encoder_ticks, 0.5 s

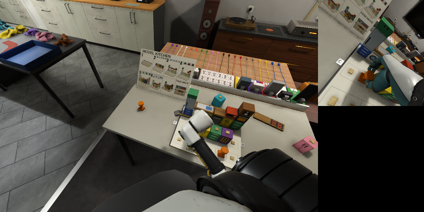R joints -16 19 124 -13 -84 55, 331 -369 72, 1 -2 -100, 68 -73 2, 28, tips 14 25 124, 23 68 125, 6 69 125, -10 43 56, -22 42 51. Torso joints 443. Base. Head -24 50. Camera 59 -35 695, 58 -26 -77, -41 -91 0
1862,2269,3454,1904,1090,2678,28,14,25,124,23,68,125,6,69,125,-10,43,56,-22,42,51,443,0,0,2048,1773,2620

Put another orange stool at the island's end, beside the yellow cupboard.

1881,2280,3489,1924,1044,2654,43,15,18,124,23,76,125,6,77,125,-10,40,62,-22,41,54,443,0,0,2048,1773,2620
